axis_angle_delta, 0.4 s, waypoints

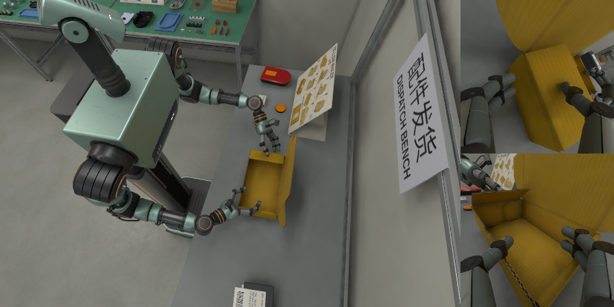R 420 -64 92, 67 71 -22, 74 -66 12, 72, tips 0 -45 145, 12 44 147, -12 44 147. L 477 175 96, 46 -72 -52, -42 -69 58, 68, tips 0 44 146, 12 -41 147, -12 -41 147. Base. Camera 484 -371 1076, -18 44 -88, 97 22 -9

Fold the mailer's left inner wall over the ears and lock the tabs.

right position: -0.2 0.0 -1.4; rotation: -0.95 -0.21 0.23 1.1; gripper: 7.5; thumb: 0.0 -0.2 0.0; index: 0.0 0.0 0.0; middle: 0.0 -0.2 -0.1
left position: 1.2 -2.4 -1.2; rotation: 0.87 -0.21 0.44 8.8; gripper: 6.8; thumb: 0.0 -0.1 0.0; index: 0.0 0.0 0.0; middle: 0.0 0.0 0.0
base: 0.0 0.0 0.0
